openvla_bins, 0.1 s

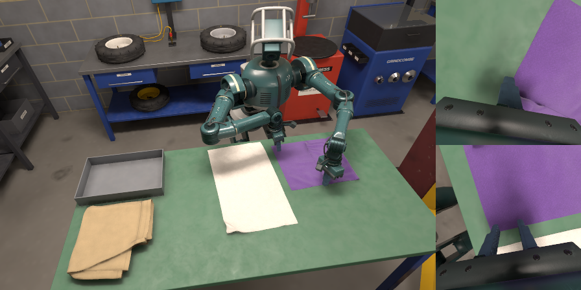R 302 5 1370, 23 69 68, 14 67 -73, 36. L 484 170 1216, 2 81 59, -37 -54 75, 0. Base. Camera 1823, -5 -73 -69

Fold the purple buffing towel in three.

128 128 128 128 128 128 83 126 126 126 128 128 128 0 128 128 128
